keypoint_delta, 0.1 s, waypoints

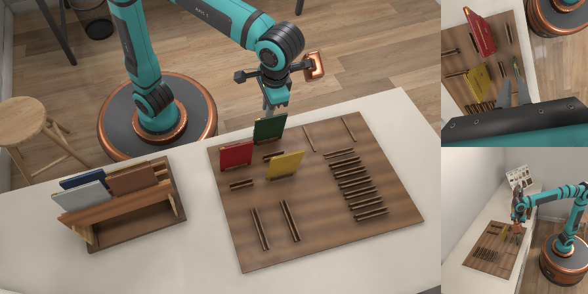R 121 735 548, -1 100 -1, -26 1 97, 14. Base. Camera 930, -1 86 50, 100 1 0

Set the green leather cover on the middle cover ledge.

R518520509503500501503500501 B500500500
